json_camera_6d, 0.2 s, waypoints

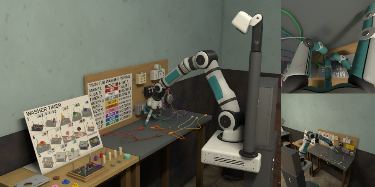R 65 144 2377, -26 75 61, -79 -53 32, 19, tips 0 -17 133, 113 -37 129, 11 14 133, -11 14 133, -113 -37 129. Base. Camera 721, 0 -97 -22
{"arm": {"position": [0.065, 0.144, 2.377], "rotation": [-0.562, 0.395, -0.727, -0.786, -0.529, 0.320], "gripper": 0.019, "thumb": [0.000, -0.017, 0.133], "index": [0.113, -0.037, 0.129], "middle": [0.011, 0.014, 0.133], "ring": [-0.011, 0.014, 0.133], "little": [-0.113, -0.037, 0.129]}, "base": [0.000, 0.000, 0.000]}

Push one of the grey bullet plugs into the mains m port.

{"arm": {"position": [0.065, 0.144, 2.376], "rotation": [-0.561, 0.395, -0.727, -0.786, -0.529, 0.319], "gripper": 0.015, "thumb": [0.000, -0.015, 0.131], "index": [0.113, -0.037, 0.129], "middle": [-0.009, 0.013, 0.122], "ring": [0.009, 0.011, 0.121], "little": [-0.113, -0.037, 0.129]}, "base": [0.000, 0.000, 0.000]}
